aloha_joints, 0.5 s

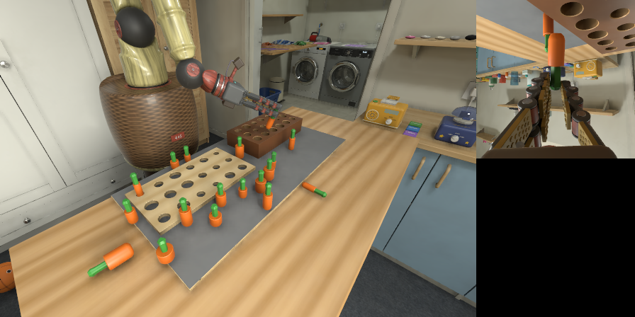R joints 3 -23 91 86 106 54 26, 523 194 169, 50 75 -44, -84 54 -3, 14. Torso joints 263. Camera 933 -354 419, -61 57 -55, 69 72 -2
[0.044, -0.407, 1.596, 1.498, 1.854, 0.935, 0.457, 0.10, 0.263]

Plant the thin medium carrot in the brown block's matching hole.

[-0.126, -0.271, 1.688, 1.428, 1.985, 1.273, 0.247, 0.00, 0.263]
